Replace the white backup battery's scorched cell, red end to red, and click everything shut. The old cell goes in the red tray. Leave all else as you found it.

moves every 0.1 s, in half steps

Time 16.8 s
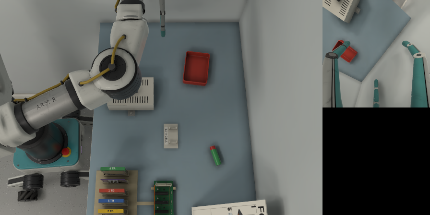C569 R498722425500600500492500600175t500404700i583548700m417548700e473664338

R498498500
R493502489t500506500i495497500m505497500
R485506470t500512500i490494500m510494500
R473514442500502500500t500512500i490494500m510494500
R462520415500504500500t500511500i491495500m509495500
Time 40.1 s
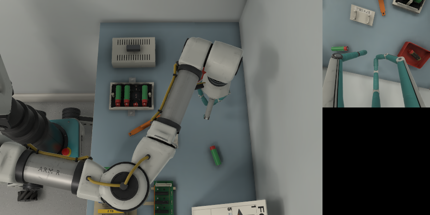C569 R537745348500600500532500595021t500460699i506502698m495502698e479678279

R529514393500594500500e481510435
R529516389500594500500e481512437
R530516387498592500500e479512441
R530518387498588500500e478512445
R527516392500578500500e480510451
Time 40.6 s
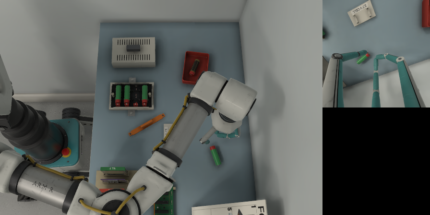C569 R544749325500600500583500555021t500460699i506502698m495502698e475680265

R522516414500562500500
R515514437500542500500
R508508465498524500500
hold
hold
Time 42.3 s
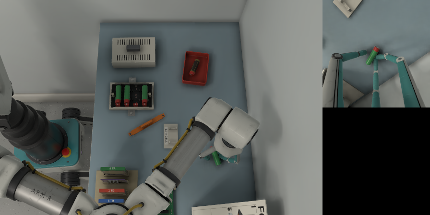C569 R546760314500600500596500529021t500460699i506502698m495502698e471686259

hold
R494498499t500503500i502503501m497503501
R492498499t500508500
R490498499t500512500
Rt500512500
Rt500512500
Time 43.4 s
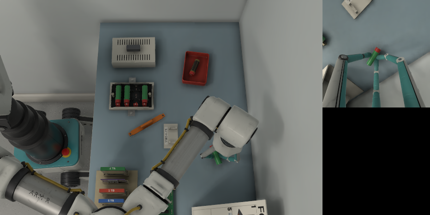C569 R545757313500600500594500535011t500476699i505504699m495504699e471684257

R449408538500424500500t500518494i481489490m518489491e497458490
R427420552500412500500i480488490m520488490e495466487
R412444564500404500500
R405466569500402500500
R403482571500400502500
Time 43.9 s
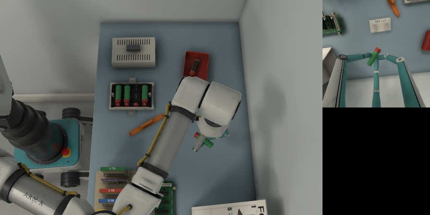C569 R531741324501600500554499584009t500478698i504503698m496503698e470677254

R405490569500400502500
R405494569500400502500e503498506
R407494568500402500500
R407494568500402500500
R407494568500402500500
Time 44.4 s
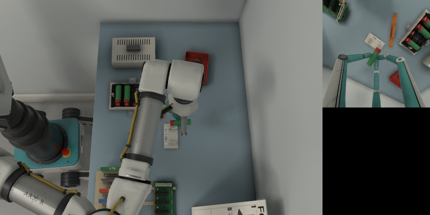C569 R512740338501600500486500599009t500478698i504503698m496503698e471677256

R407494568500400502500
R407494570500400502500
R405494571500400500500e516498536
R403496571500402500500
R399502573500402500500
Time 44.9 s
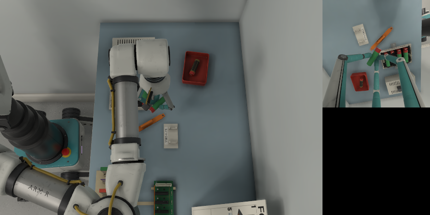C569 R493739352500600500424500565009t500478698i504503698m496503698e474677263

R399516573500404500500
R410536566500410502500
R427554554500422502500
R452558535500440502500
R474554519502458500500
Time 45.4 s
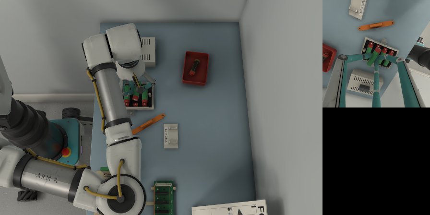C569 R476747364500600500401500510009t500478698i504503698m496503698e477682273

R489532509502476500500
R494516503
R498502502
hold
hold
R500506502490498499500
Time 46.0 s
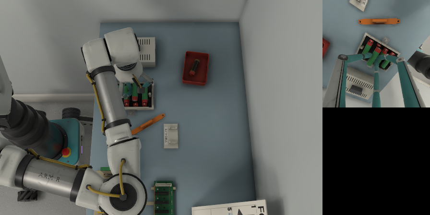C569 R475751365499600500400499499009t500478698i504503698m496503698e477685274

R500512504480496500500
R499518508472496499500
R499520510470498498500
R497516508478500499500
R498512504
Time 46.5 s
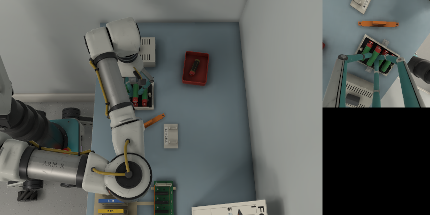C569 R475754365500599486400500498009t500478698i504503698m496503698e480683285

R498506504
R497502506
R497500510502500500500
R499498510504500498500
R497498506512500499500e497502477
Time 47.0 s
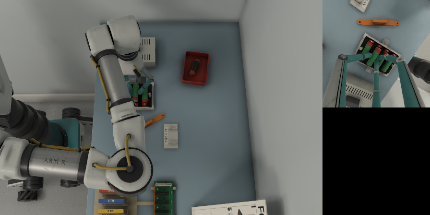C569 R475756366500599483400499498009t500478698i504503698m496503698e480684287

R498500502518500500500
R498502498522500501500
R498504498524500501500
R498504498520500498500
R498506498514500500500
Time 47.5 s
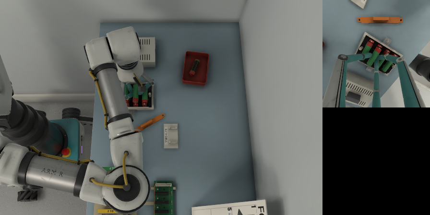C569 R475757366500600497400500498009t500478698i504503698m496503698e478686277

R498508498
R498508500
hold
R498504502
hold
hold
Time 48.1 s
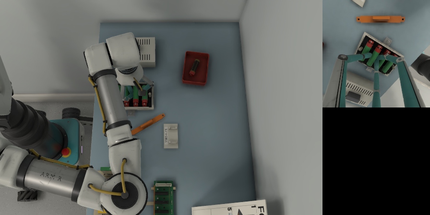C569 R475758365500600500400500498009t500478698i504503698m496503698e477688274

R498500502t500508498i490493496m510494496
R498496502t500501500i500500501m500500501
R498488502500500498500t500499500i501500500m499500500
R500480502t500499500i501501500m499501500
R502470500t500498500i501500499m498501499
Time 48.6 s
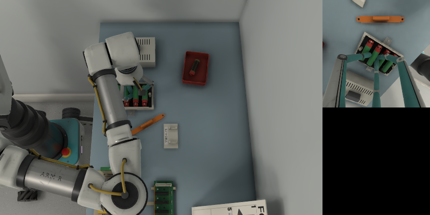C569 R475757366500600500400500498013t500476698i506505699m494505699e477687274

R506464501500502500500t500498499i502501499m498501499
R504472500t500491500i512506500m488506500
R502484500t500492501i516508501m484508501
Rt500495502
Rt500501501i507504500
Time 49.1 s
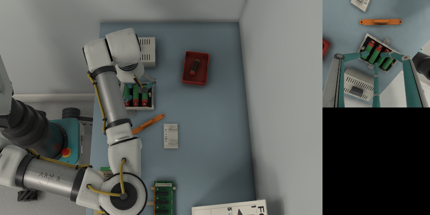C569 R476752365500600500400500499041t500467699i521512700m479512699e478685274

Rt500503500
Rt500504500
Rt500505500i495497500m504497500
R502498502t500509500i490494500m509494500
R502500500500502500500t500512500i490494500m509494500
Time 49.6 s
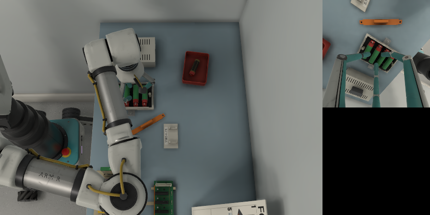C569 R476752365500600500400500499033t500474699i518511699m481511699e478685274

Rt500512500i490494500m510495500
R500502502t500512500i496498500m504498500
R500504502t500505500i496498500m504498500
R498508502t500505500i498498500m503498500
R498510502t500506498i491494497m509495497
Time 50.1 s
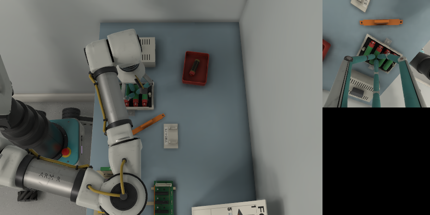C569 R476753365500600500400500500008t500489699i509505699m491505699e477685274

R498514502t500502500i499499500m501500500
R498516502t500505498i494497498m506497498
R498520502t500498501i502502502m497501502
R500524502t500501500i498499500m500499500
R500522502t500505499i493496498m505496498
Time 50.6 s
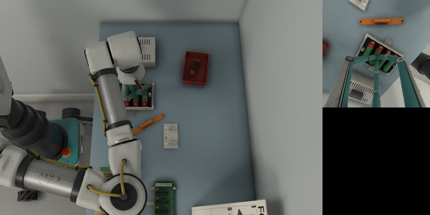C569 R476755365500600500400500500001t500493699i505505698m495505698e477687274

Rt500507498i491494497m508494497
Rt500507498
Rt500507497i491492496m509493496
R498520500t500507498m509492496
Rt500507498i490491496m510492496
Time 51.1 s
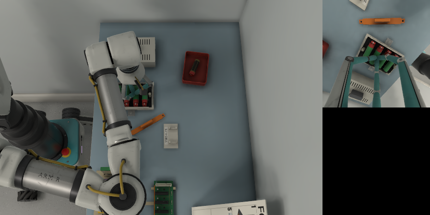C569 R477755365501600501400501500000t500495697i504505697m496505697e477687274

R498518500t500508498i489491496m511491496
R498510500t500497500i499497499m501497499
R498502500t500476503i519508502m481509502
R498494500t500468503i533516502m468517502
R498484500t500467501i535518502m465518502
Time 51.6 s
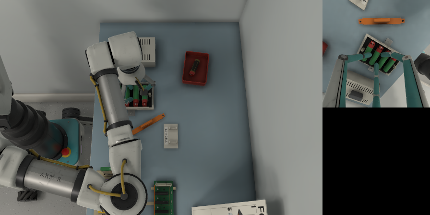C569 R476756365500600500400500500046t500474699i527515700m473516699e477687274

R498470500500504498500t500478500i520511500m480511500
R500464496500510500500t500481500
R506464485500524500500t500496500i500501500m500501500
R512470467500540500500t500501500
R518480450500562500500i499500500m501499500
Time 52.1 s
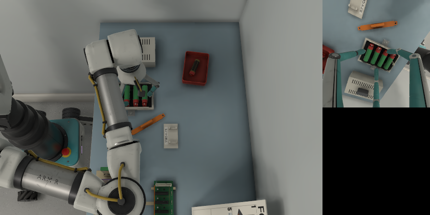C569 R477750363500600500401500511078t500454699i539523699m461523699e477684271

R524490436500578500500e476490435
R527498429498590500500
R527504429498592500500
R526506431500590500500
R524508434500582500500
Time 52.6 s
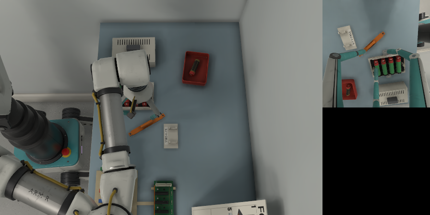C569 R484750347500600500429500570077t500455699i539523699m461522699e471683258

R521508446500564500500
R515508459498546500500
R509506477498526500500
hold
R500500498500504500500
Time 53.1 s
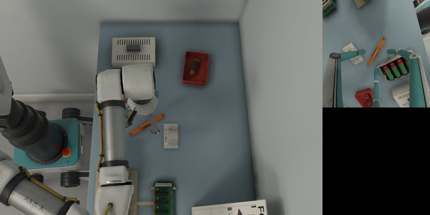C569 R486751340500600500449500586077t500455699i539523699m461522699e468684251

hold
hold
hold
R498512502t500505500i495497500m505498500
R498528502500498500500t500511500i491494500m510495500
R498540502t500512500i490494500m510494500
